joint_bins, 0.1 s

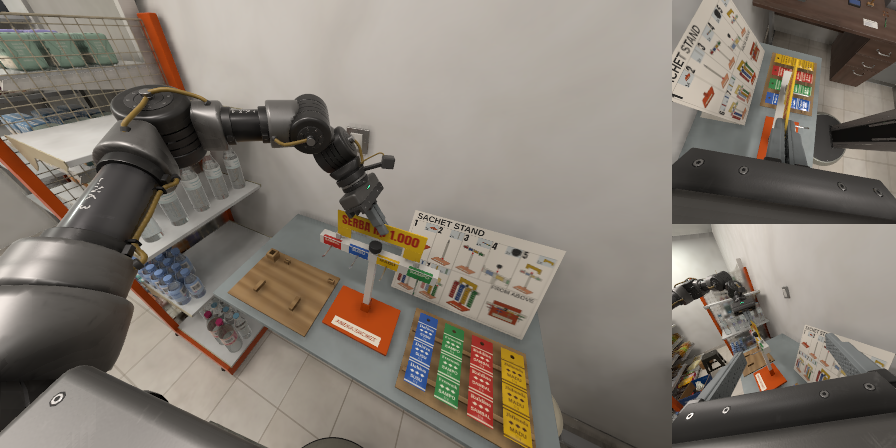R joints -8 56 48 121 -60 31 -105, 428 -405 447, 61 79 -7, 79 -61 -3, 110. L joints 109 26 -103 94 -47 34 -108, 543 37 384, -12 -61 -78, -98 19 0, 2. Torso joints 826. Base. Head 17 40. Camera 131 25 731, 73 23 -64, 30 -95 0

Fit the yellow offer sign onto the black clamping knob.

128 128 128 128 128 128 128 255 127 128 128 128 128 127 128 1 128 128 128 128 128 128
